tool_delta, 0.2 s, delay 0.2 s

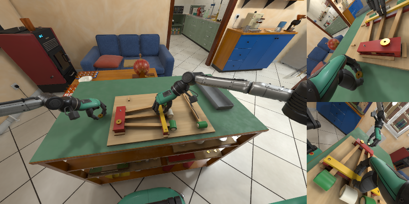R 52 429 356, -5 100 -1, -99 -6 -15, 18, tips 15 30 124, 24 63 125, 7 63 125, -10 43 56, -22 42 51. L -281 451 342, 3 100 4, -59 5 -80, 19, tips 15 -29 124, 24 -63 125, 6 -64 125, -10 -41 57, -21 -41 52. Base. Head -8 37. Camera 485, 1 71 71, 100 -2 0

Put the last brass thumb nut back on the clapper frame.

R500500501500500500485t501509498i499495499m500497499r500500500l501499501 L500499493500500500485t500490497i500503499m500506498r500498499l500499500 B500500500
